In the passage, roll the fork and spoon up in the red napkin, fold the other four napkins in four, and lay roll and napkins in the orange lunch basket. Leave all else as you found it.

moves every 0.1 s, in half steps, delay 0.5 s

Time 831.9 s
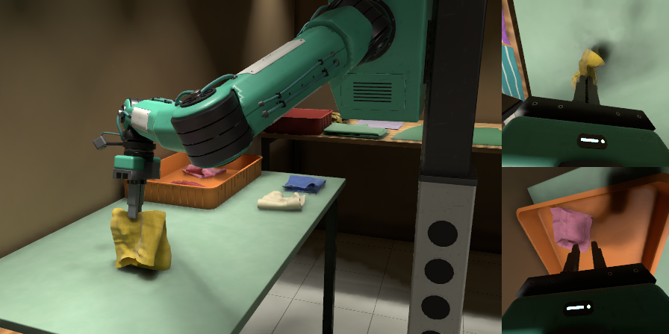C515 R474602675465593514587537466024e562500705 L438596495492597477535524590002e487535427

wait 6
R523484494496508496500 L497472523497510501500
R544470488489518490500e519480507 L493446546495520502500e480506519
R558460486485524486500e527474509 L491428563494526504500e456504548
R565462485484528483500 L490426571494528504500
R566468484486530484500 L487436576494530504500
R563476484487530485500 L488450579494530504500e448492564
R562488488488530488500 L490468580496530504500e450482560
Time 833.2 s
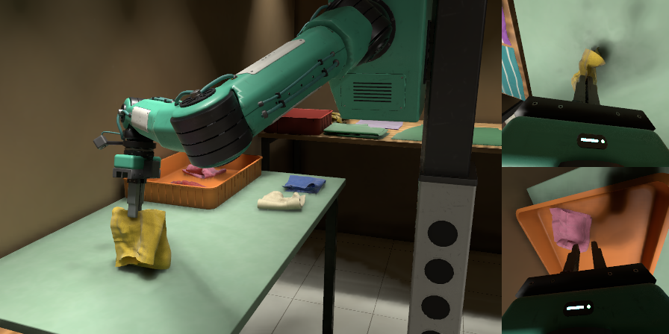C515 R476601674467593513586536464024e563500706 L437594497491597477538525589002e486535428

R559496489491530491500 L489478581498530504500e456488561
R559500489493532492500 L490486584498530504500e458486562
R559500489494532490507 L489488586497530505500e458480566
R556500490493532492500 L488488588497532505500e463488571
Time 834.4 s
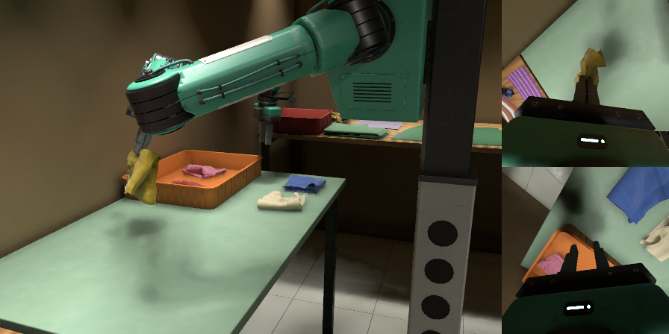C515 R513592666495600502546504412031e586496711 L429573550467593482581537545002e460530468

R536502491500524500500e529518501 L500498591496524507500e498498548
R531502491501522498500e525518499 L502498595498524508500e499490580
R529504490501520498500e518512500 L503498597499524506500
R527504491500518500500e516506499 L504500600500524504500
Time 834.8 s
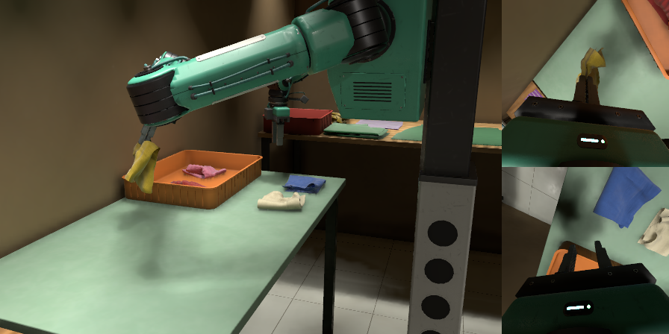C515 R524592665499600500526501403037e593497712 L427572571459591488587542526002e457529485

R527506491500518500505e515500501 L505502598500524504500
R527506491500518500500e512500499 L508502597501522507500
R525508490500516500500e512504499 L508502597501522507500
R524510492500516500500 L507506595504522506500
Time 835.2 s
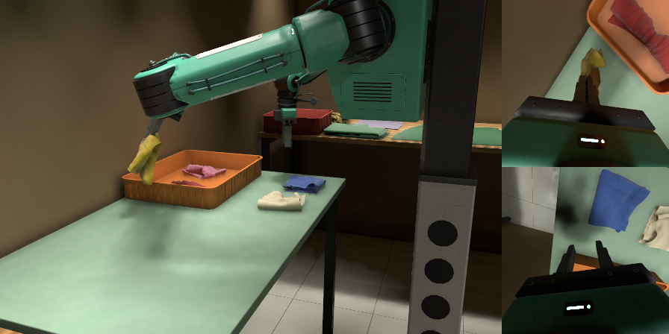C515 R530593663500600500510500400041e600501712 L427572588454588493588547512002e456528502

R524512492500516500500 L506506592504522506500
R522514491500516500500 L505508585503520508500
R523516489500518500500 L503510580505520509500
R526522488500518500500 L500520572505518509500
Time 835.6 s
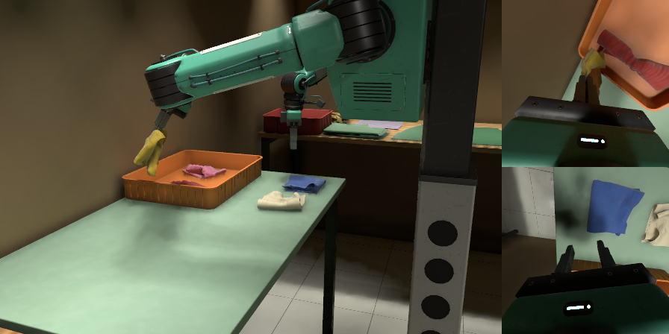C515 R537595661500600500494500400046e604501712 L428573614449586501586551494002e458526520

R527530486500518500500 L498530564504516511500
R526544488500520500500 L495550555505514512500
R523550489500518500500e496524500 L496564545505512512500
R515534492500510500500 L497548523
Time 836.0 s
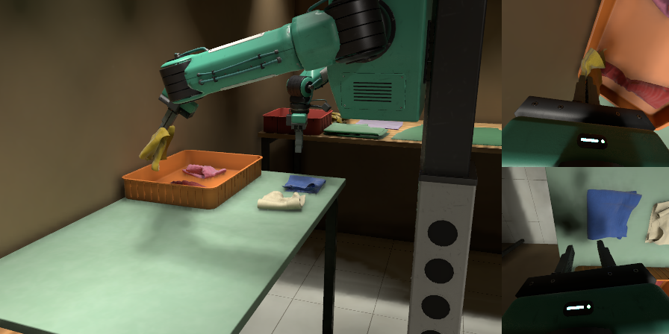C515 R542598660500600500482500402046e607503711 L429575634446584511582555481002e464525536

hold
R502498496 L500500496502502501500
hold
L500498496500500500500
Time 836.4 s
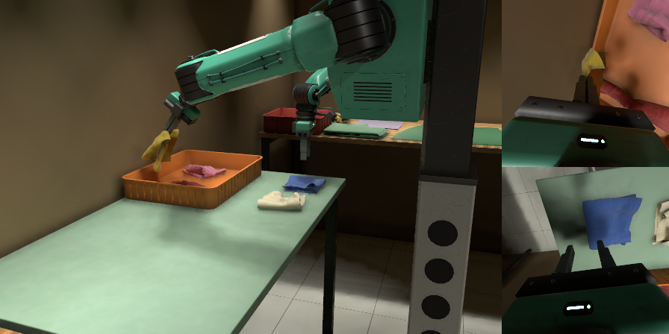C515 R547605658500600500468500405046e608505711 L428581649442579520574561473002e471528546

L502498496
hold
L503498495
L501498494
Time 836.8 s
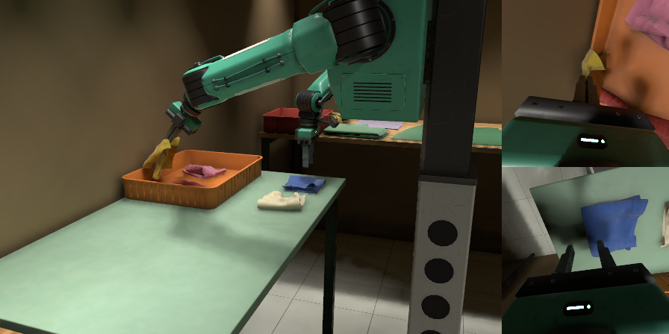C515 R549609657500600500464500407046e608508711 L428588653440577523572564472002e473531549

L501498494
hold
hold
hold
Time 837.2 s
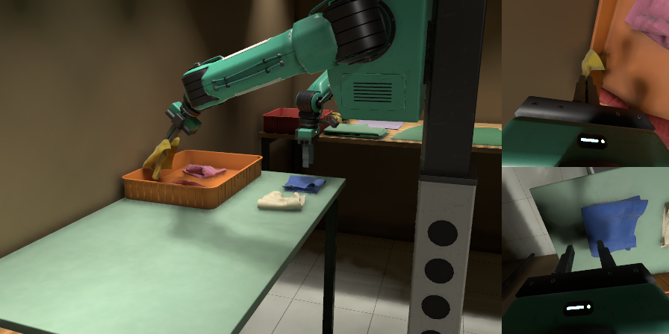C515 R549610657500600500464500407046e608508711 L428588653440577523571564472002e473531549

hold
L500518500501500503500
L502538501503500504500e514514512
L516538495503500504500
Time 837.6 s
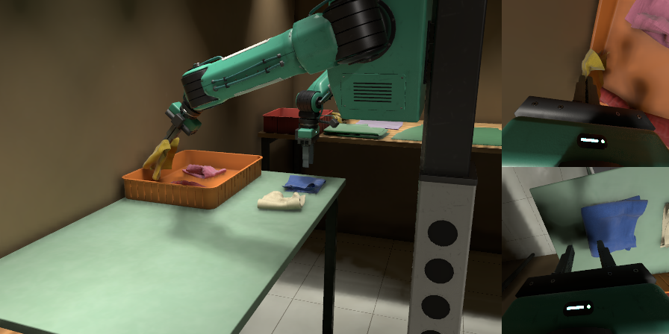C515 R549609657500600500464500407046e608508711 L428588652440577523572564472002e473531548

L529522487502500505500
L541518480
L546520478
L545524482
L541526485
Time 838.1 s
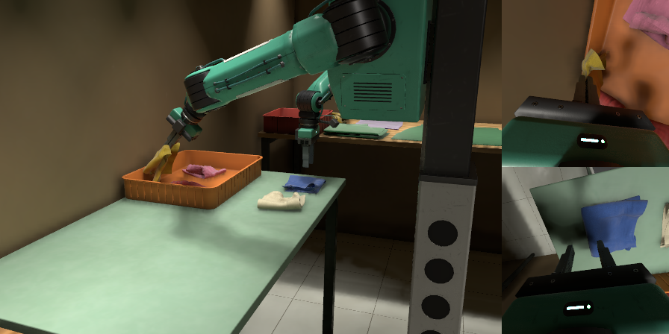C515 R549609657500600500464500407046e608508711 L428594653439576524571565473002e474533549

L538530485
L537532485
L535536484
L532540485
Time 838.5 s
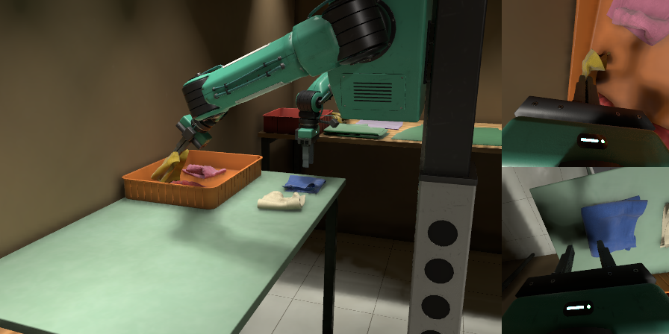C515 R549609657500600500464500407046e608508711 L437598649438574524569567473002e474537545

L529540486499500497500e510518498
L526534488e509514500
L514518494e508508502
hold
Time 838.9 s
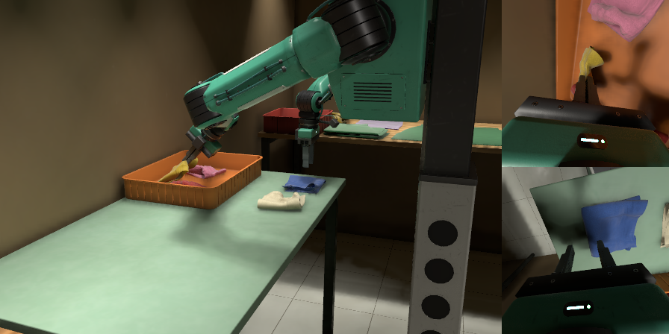C515 R549609657500600500464500407046e608508711 L445605646438574524569567473002e475542543

hold
hold
L502508496
L500516496
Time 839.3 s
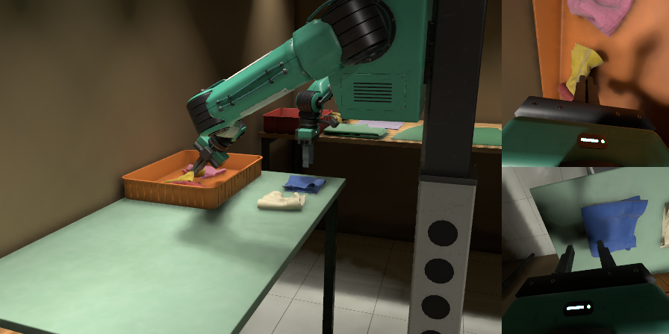C515 R549609657500600500464500407046e608508711 L450614644439575524570566473002e477546542

L500520496
L499516497501502498500
L497512501
L492508503
L487506505
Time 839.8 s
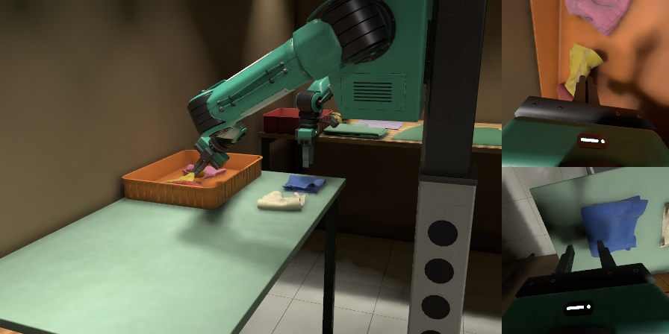C515 R549609657500600500464500407046e608507711 L450615644439575523570566473002e477547542

L482504505
L483502503
L486500502
hold
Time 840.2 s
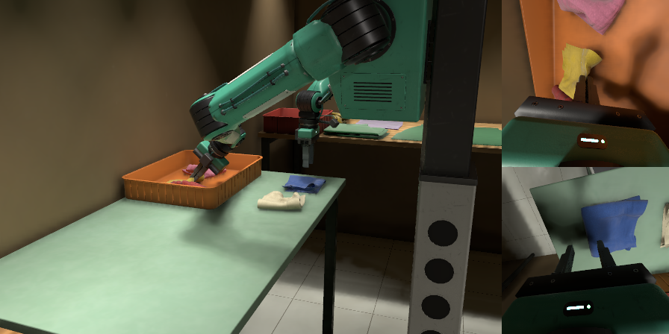C515 R549609657500600500464500407046e608507711 L450619644439576524571565472002e478549542

L498498499
hold
hold
L499496497500500500510
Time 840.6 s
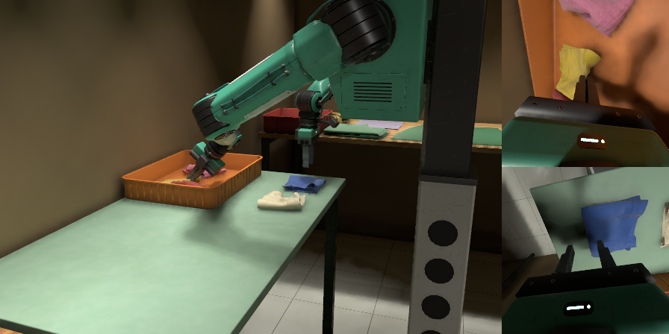C515 R549609657500600500464500407046e608507711 L446620645440576524571565472002e480549544

L498494499500500500514
L496492500
L495492502500500500507
L493492501
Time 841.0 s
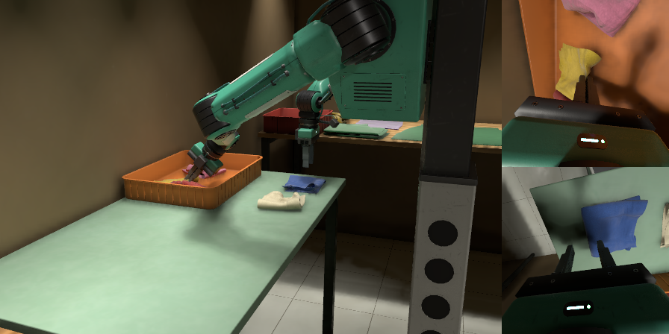C515 R549609657500600500464500407046e608507711 L445621646439576524571565472002e480548544

L496492500
L502492496
L507490495
L515490492
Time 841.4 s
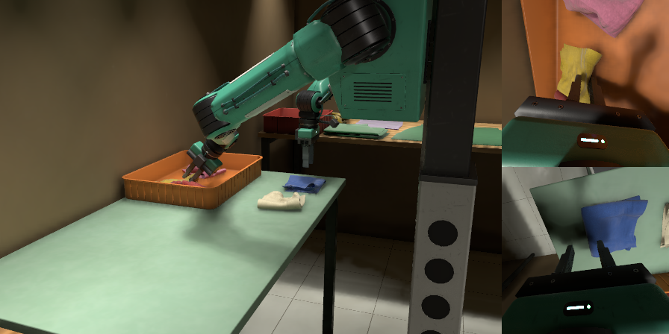C515 R549609657500600500464500407046e608507711 L445620646440576524571565472016e480548545

L523490489
L526488488
L521482488499500497500
L518472491496500489500e487482498
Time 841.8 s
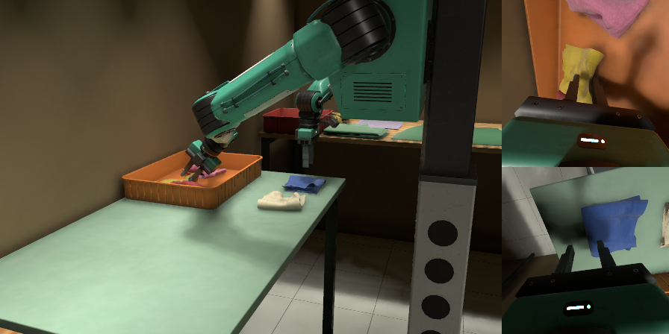C515 R549609657500600500464500407046e608507711 L444619646440576524571565472023e480548545

L517460493492500480500
L518450491489500472500
L518448491489500468500
L515452492490500471500
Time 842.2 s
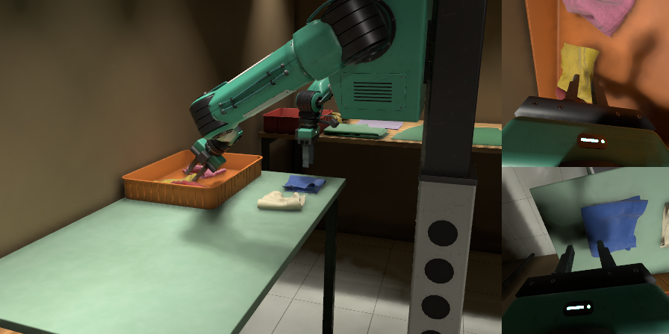C515 R549609657500600500464500407046e608507711 L448617645440576524571565472023e478548543

L512462493491500478500
L509478495495500487500
hold
hold
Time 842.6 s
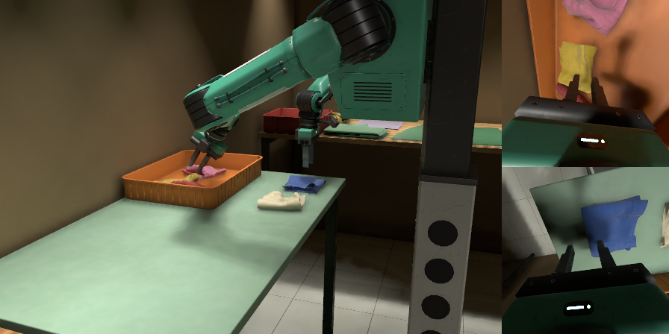C515 R549610657500600500464500407046e608507711 L452608643453586519580551468023e475543542

hold
hold
hold
L499498497
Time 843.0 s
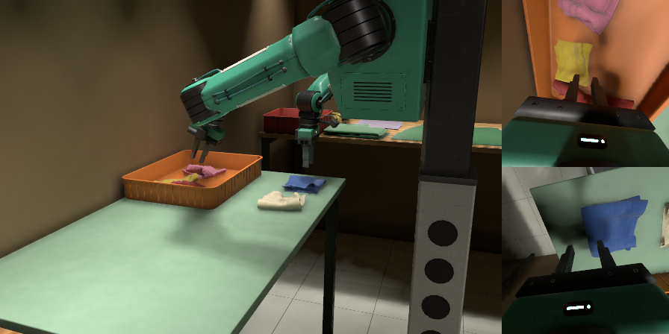C515 R549610657500600500464500407046e608507711 L454601642466593514586537466023e473539542

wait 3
L504498491501492498505
L508498484504484493510
L511498478504480491500
L511496478505478489507
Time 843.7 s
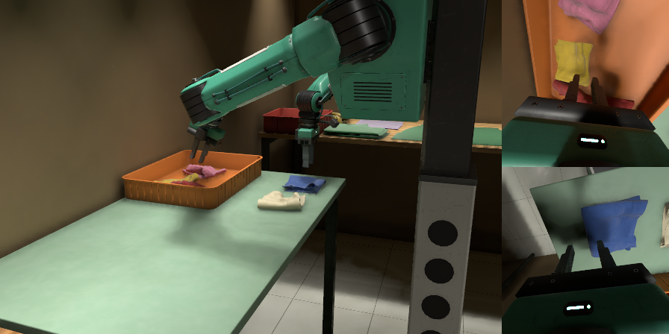C515 R549609657500600500464500407046e608507711 L454602642465593514586538466023e473539542

L512496477505476489500
L512498475504474488507
L513498473504472488500e497508487
L513498473504470488507
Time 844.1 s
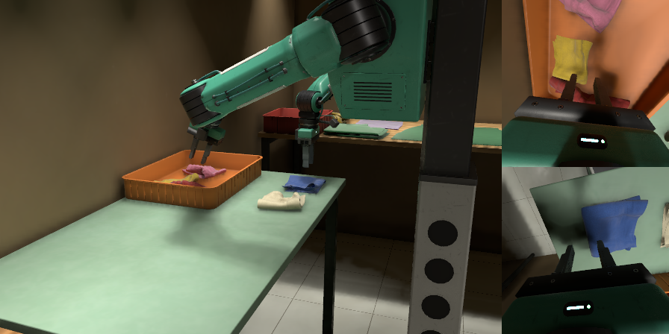C515 R549609657500600500464500407046e608507711 L454602641467593513589536472033e473540541

L511496472504470488500
L513496473504470488507
L514498471504470488500
L515498474504470488506
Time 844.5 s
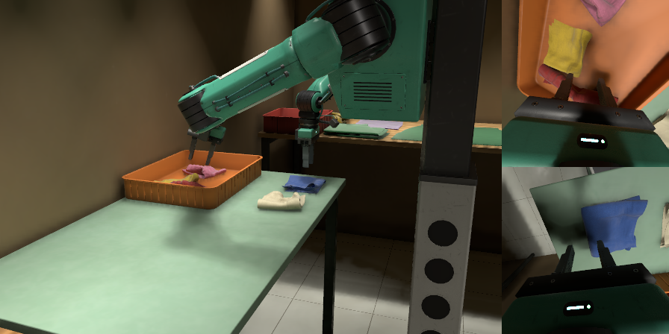C515 R549609657500600500464500407046e608507711 L456601636472595511595529489047e472543538

L513498473503470490500
L512496475503470490505
L512498475503470490500
L510500476502470492506
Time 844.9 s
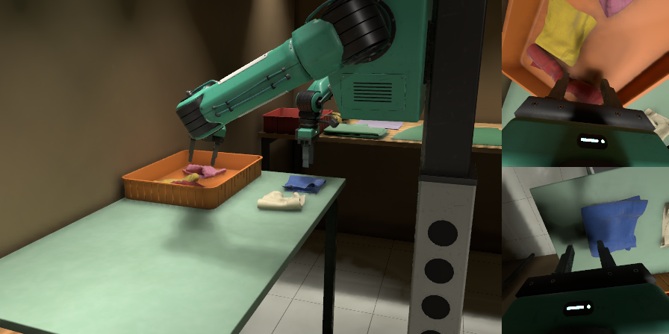C515 R549609657500600500464500407046e608508711 L459601630479598508597520515061e472545534

L510502476502470492500
L511502474500468491505
L511502474500466491500e504512488
L510504476501464494505
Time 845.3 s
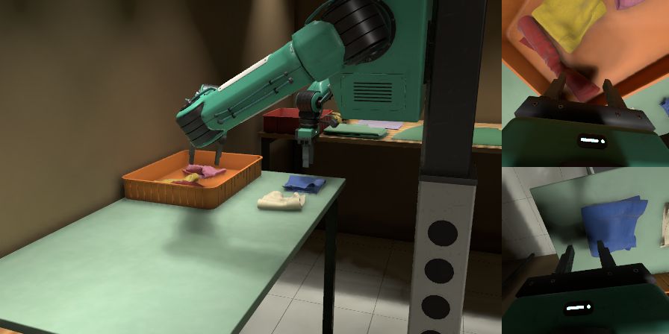C515 R549609657500600500464500407046e608508711 L462601625486599506592511537072e472549530

L511508474501464494500
L512508475499464493505
L510508476499466493500
L509508478501468494500
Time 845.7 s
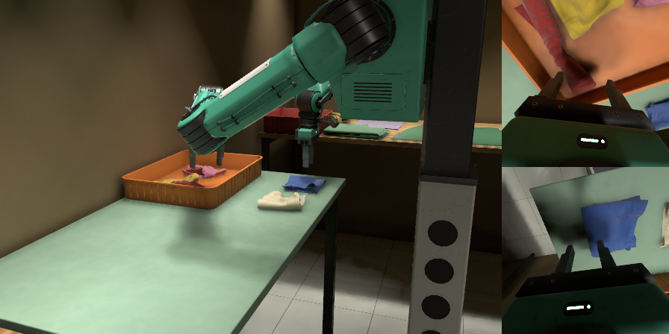C515 R549609657500600500464500407046e608508711 L464601620491600503582506558083e473553527

L508510479500472496500
L509512482497476496504
L506510487499480497500
R501498498 L505512489501484498500
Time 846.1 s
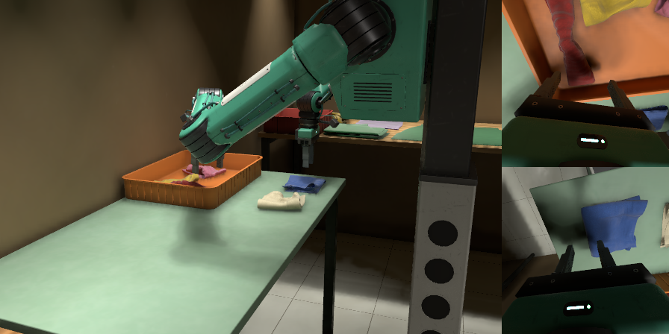C515 R549609657500600500464500407046e608508711 L466603616495600501566502575093e475557523

L504514493501490498500
L503516495500494500500
L502518496500496500500
L502524496500496500500
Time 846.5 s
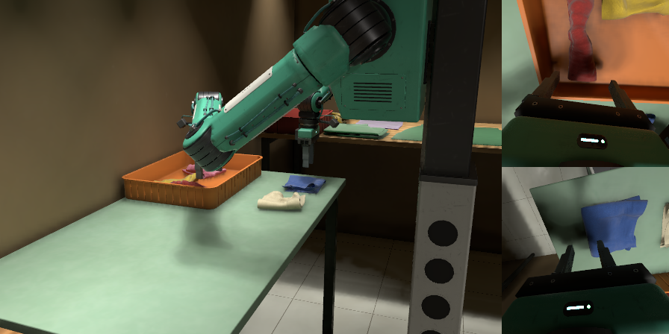C515 R549609657500600500464500407046e608508711 L467605612498600500548501588097e477561520

L502526496500496500500
L502528496500496500500
L502528496
L502526496500498500500e504502502
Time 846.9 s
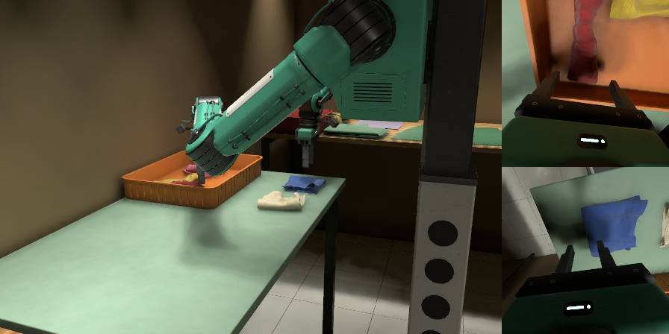C515 R549609657500600500464500407046e608508711 L468609611499600500540500592097e479563519

L501520498
L501514498
hold
hold
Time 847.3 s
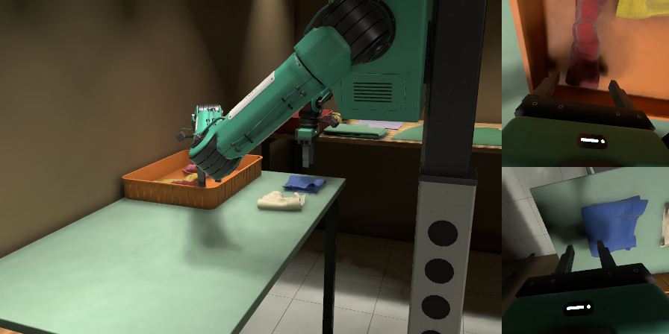C515 R549609657500600500464500407046e608508711 L468615610500600500537500593097e481565519

L501498498
hold
hold
L501502498
